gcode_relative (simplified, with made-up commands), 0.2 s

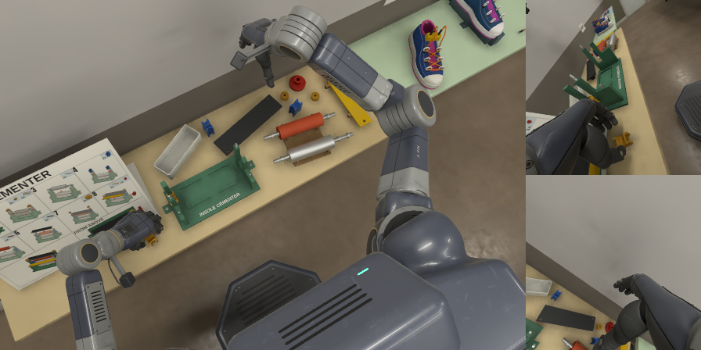R 574 -205 1197, 0 0 -100, 100 0 0, 96, tips 15 -12 123, 21 106 124, 4 106 125, -13 107 122, -28 104 102. L 418 212 889, 0 0 -100, -33 94 0, 38, tips 15 -20 124, 21 -73 126, 4 -73 125, -13 -73 122, -28 -76 109. Base. Camera 140 46 1908, 26 -18 -95, -49 -87 2

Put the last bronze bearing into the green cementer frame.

T2 G91 G1 X-1.0 Y2.1 Z-6.6 A0.0 B0.0 C-4.0 S38.2
